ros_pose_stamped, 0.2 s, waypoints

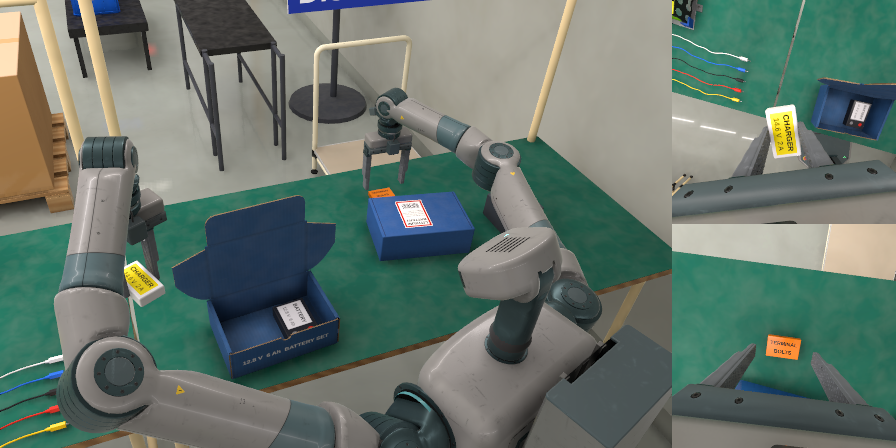R 773 -418 59, 0 0 -100, -33 -94 0, 103. L 554 408 312, 1 0 -100, 12 -99 0, 49. Base. Camera -229 625 1077, 58 -50 -64, -63 -78 4
right_pose: {position: {x: 0.7728, y: -0.4181, z: 0.0587}, orientation: {x: 0.986, y: -0.168, z: 0.000, w: 0.001}}
right_gripper: {position: 0.1025}
left_pose: {position: {x: 0.5543, y: 0.4075, z: 0.3123}, orientation: {x: 0.998, y: 0.061, z: 0.004, w: 0.001}}
left_gripper: {position: 0.0493}
base: {forward: 0.0000, left: 0.0000, turn_left: 0.000}

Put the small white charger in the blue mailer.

right_pose: {position: {x: 0.7738, y: -0.4193, z: 0.0572}, orientation: {x: 0.986, y: -0.168, z: 0.000, w: 0.000}}
left_pose: {position: {x: 0.5582, y: 0.3350, z: 0.3082}, orientation: {x: 1.000, y: 0.013, z: -0.001, w: 0.001}}
left_gripper: {position: 0.0407}
base: {forward: 0.0000, left: 0.0001, turn_left: 0.000}
